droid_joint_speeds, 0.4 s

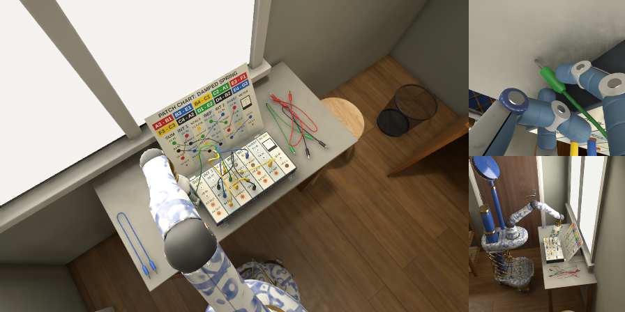R joints -5 50 -8 81 2 71 84, 518 -22 36, -37 -7 -93, 6 -100 5, 26, tips 0 28 102, 15 9 146, -15 9 146. Torso joints 459. Base. Camera 264 -21 995, 30 -22 -93, -58 -81 1

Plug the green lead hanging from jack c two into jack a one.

[0.01, 0.02, 0.00, 0.01, 0.00, -0.03, -0.01, 0.82, 0.000, 0.000, 0.000, 0.000, 0.000, 0.000, 0.000, 0.000, 0.000, 0.000, 0.000, 0.000, 0.000]
